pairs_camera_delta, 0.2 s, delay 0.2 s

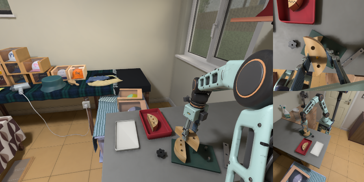R 276 225 672, 0 89 46, 87 -23 44, 53. Base. Camera 1602, 0 -89 -46

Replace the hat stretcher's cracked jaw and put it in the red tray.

position x=+99 y=+35 z=-21 rotation rx=-0.3 ry=+34.5 rz=+17.7 grip=-9 | base forward=+0 left=+0 turn_left=+0.0
